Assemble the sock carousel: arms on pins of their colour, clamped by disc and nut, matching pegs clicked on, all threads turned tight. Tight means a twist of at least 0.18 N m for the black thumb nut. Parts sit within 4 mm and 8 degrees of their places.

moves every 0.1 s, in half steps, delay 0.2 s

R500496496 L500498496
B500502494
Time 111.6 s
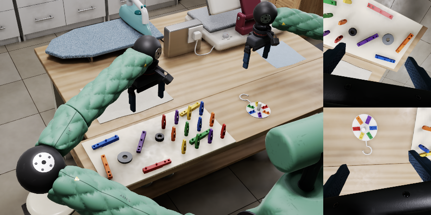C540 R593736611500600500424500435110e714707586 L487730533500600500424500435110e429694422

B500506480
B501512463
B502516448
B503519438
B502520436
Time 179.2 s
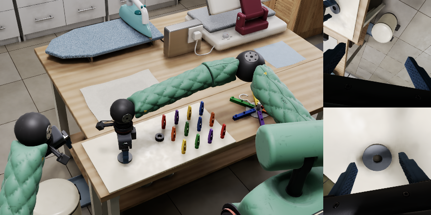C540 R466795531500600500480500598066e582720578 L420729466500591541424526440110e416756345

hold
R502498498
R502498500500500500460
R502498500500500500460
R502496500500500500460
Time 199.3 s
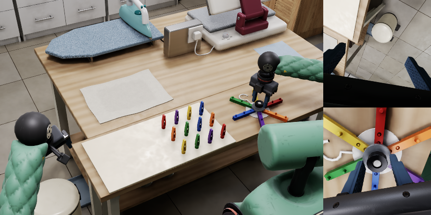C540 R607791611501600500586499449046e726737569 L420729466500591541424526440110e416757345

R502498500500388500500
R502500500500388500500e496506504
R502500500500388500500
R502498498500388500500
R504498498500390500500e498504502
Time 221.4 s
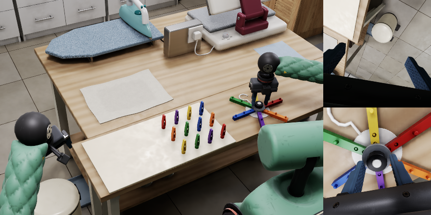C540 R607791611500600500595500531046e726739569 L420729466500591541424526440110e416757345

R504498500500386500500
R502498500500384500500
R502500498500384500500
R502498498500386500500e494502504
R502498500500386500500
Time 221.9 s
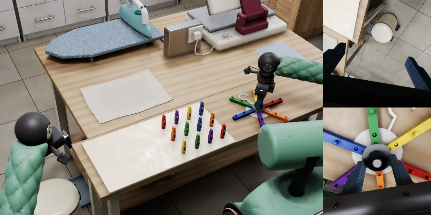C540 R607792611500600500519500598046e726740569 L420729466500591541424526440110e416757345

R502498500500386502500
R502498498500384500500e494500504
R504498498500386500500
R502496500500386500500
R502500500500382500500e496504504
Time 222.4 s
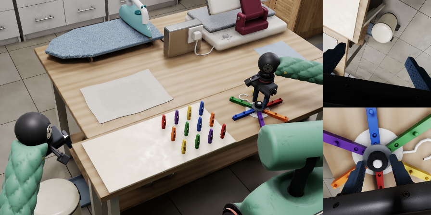C540 R607791611500600500433500574046e726741569 L420729466500591541424526440110e416757345

R502498500500384500500
R502498498500384500500
R502498498500392500500
R502498500500432500500e496502504
R504498500500476500460
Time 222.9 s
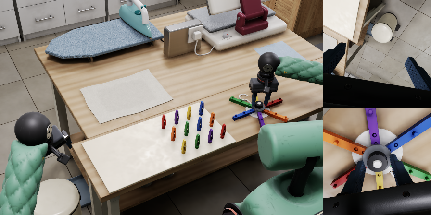C540 R607791611500600500403500478046e726741569 L420729466500591541424526440110e416757345

R502498500500496500460
R502500498500500500460
R502498498500500500466
hold
hold
R502508500
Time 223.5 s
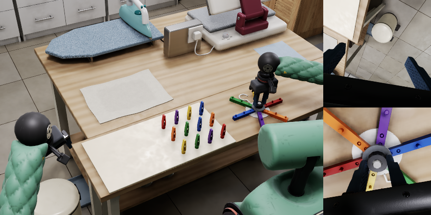C540 R607791611500600500409500459034e726742569 L420729466500591541424526440110e416757344

R502518500
R502520500
R502520500500508500500
R502520500498546500500
R502518500498588500500e494502504
R502518500500610500500e498498502
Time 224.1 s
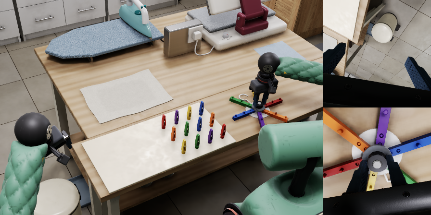C540 R607792611500600500407500463034e726742569 L420729465500591541424526440110e416756345

R502518500500614500500e498502502
R504518500500614502500e500504500
R504518500500614502500e496506502
R504516500500614500500e498502502
R504516500500614500500e494504504
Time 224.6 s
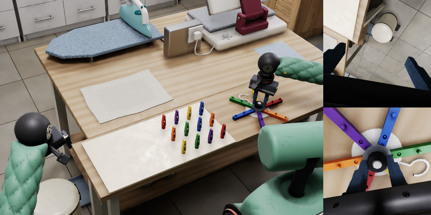C540 R607792611499600500423499564034e726741569 L420729466500591541424526440110e416757345

R504516500500616500500e494504504
R504516498500616500500e494504504
R504516498500614500500e498500502
R504516498500616500500e494502504
R504516498500614500500e494502504
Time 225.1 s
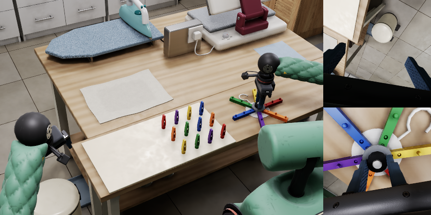C540 R607792611500600501505499600034e726741569 L420729466500591541424526440110e416756345

R504516498500614500500e496506504
R504516498500616500500e496506504
R504516498498614502500e498502502
R504516498498616502500e496498502
R504516498498614500500
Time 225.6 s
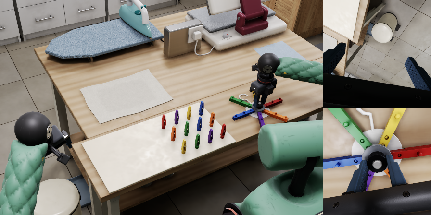C540 R607792611500600501588500548034e726740569 L420729466500591541424526440110e416756345

R504516498498614500500
R504514498500600500500
R504514498500562500500
hold
R502514498
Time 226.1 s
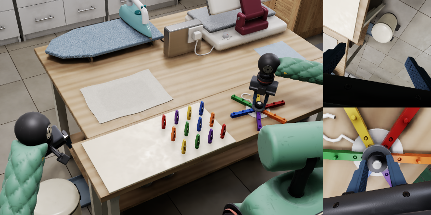C540 R607792611500600501591500458034e726740569 L420729466500591541424526440110e416757345

hold
R502512498
R502504498
R500496498
R494496498
R488496497500502500500
R480496497e477492517
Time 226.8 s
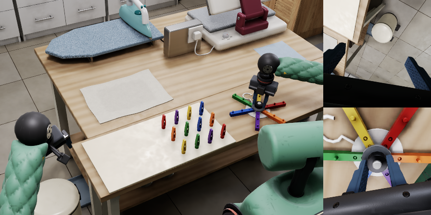C540 R606792611500600501589500454034e726740569 L420729466500591541424526440110e416757345

R472496497e471492521
R470496497e465492524
R474498499
R480496499
R486496499
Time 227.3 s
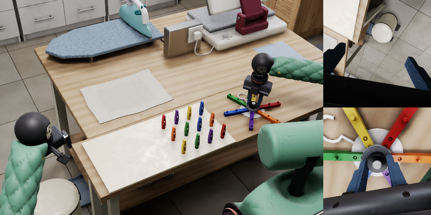C540 R599792611500600501589500454034e720738573 L420729466500591541424526440110e416757345

hold
hold
hold
hold
R502498498500500500512
hold
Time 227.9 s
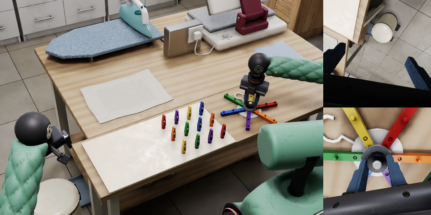C540 R597792611500600501589500454034e719738574 L420729466500591541424526440110e416757345

hold
hold
R502498500
R502484500500494500500
R502464500500484500486
R490446496500458500500
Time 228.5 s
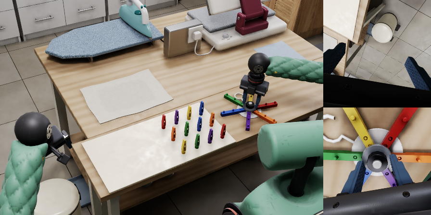C540 R597792611500600501589500454046e718738574 L420729466500591541424526440110e416757345

R476438493500432500500
R458444490500416500500e457476524
R445454488500408500500
R433468485500408500500
R429478483500406500500
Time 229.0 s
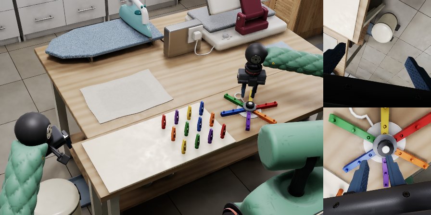C540 R589778609500600501599500513032e711732578 L420729466500591541424526440110e416757345

R427486483500406500500e429494535
R427490483500408500500e427494533
R425494483500410500500e423500533
R425498483500408500500e423504531
R425500483500408500500e423504529
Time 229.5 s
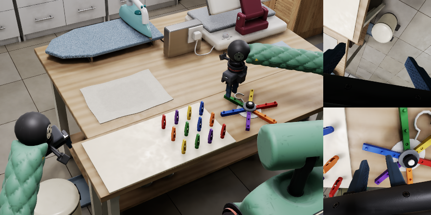C540 R569775604500600500556500583032e694731586 L420729466500591541424526440110e416757345

R427500483500408500500e423510527
R427500483500408500500e421510525
R429502483500410500500e425506521
R441504487500424500500
R458508490500442500500
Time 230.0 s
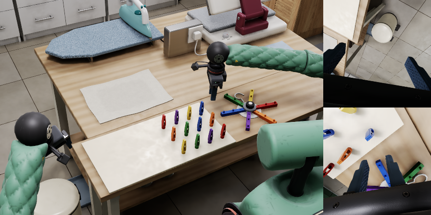C540 R549775600500600500476500597032e675732592 L420729466500591541424526440110e416757345

R478506493500466502500
hold
R502496500
R502496500500500500500
hold
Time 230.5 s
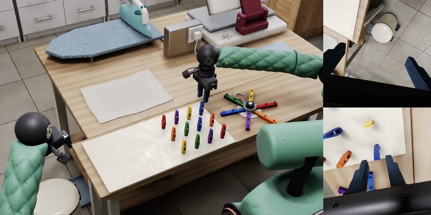C540 R543777599500600500450500587032e669733594 L421729466499591541424526440110e416757345

hold
R504506500
R504516498
R502530498
R502540498500500500488
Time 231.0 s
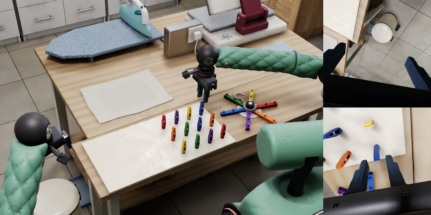C540 R543778599500600500450500587032e669734594 L420729466500591541424526440110e416757345

R502540498
R502530500
R502514500
R502504498
R502498498500500500480
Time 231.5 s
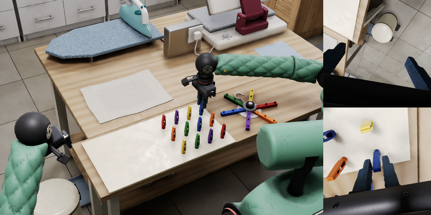C540 R543787599500600500450500587020e669738594 L420729466500591541424526440110e416757345

hold
hold
hold
R504476500
R508456500500502502500
R536442504500508502500
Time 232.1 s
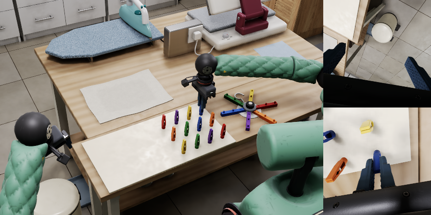C540 R543787598501600500450500587011e669738594 L420729466500591541424526440110e416757345

R572446509500514500500e553480486
R601462514500516500500e583484476
R611484513500516500500
R615498515500516500500
R605504514500516498500
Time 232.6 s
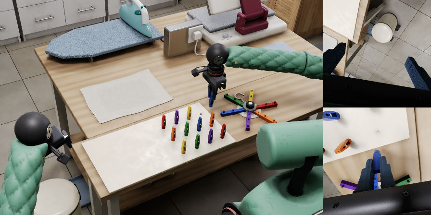C540 R558776601500600500459500591011e687734589 L421729466500591541424526440110e416757345

R574514509500512498500
R542520504500506500500
R518516501500502500500
hold
hold
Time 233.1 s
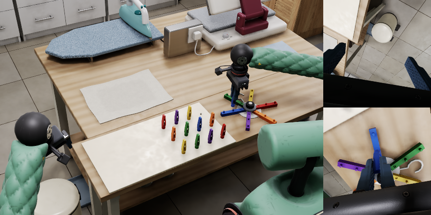C540 R577779604500600500468500595011e701737584 L420729465499591541424526440110e416757345

hold
hold
R504498500
hold
R504498500
hold
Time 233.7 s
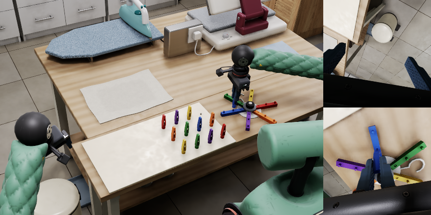C540 R578780604500600500468500595011e702737583 L420729466500591541424526440110e416757345

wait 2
R502506498
R502514498
R502516498
R502514500
R502514500e496498502
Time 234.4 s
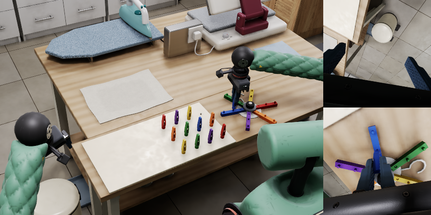C540 R578782604500600500468500595011e702738583 L420729466500591541424526440110e416757345

R504514500e496502502
R504522500
R504530500
hold
hold
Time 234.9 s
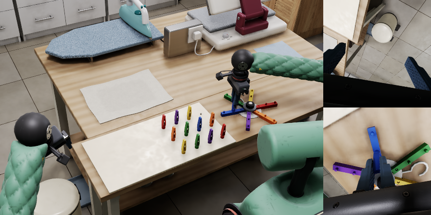C540 R578785604500600501468499595011e703739583 L420729465500591541424526440110e416757345

R504508500
R504498500
R504496500
hold
hold
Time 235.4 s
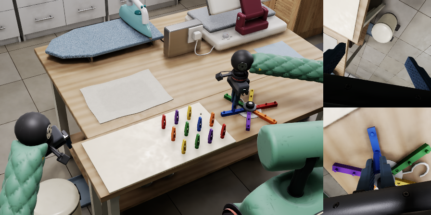C540 R578785604500600500468500595011e703739583 L420729466500591540424526440110e416757345

hold
hold
hold
R500496498
hold
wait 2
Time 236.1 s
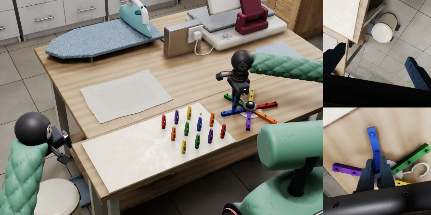C540 R578785604500600500468500595011e703739583 L420729466500591541424526440110e416757345

R502496500500500500511
hold
hold
R502498498
R502486498
R502464498
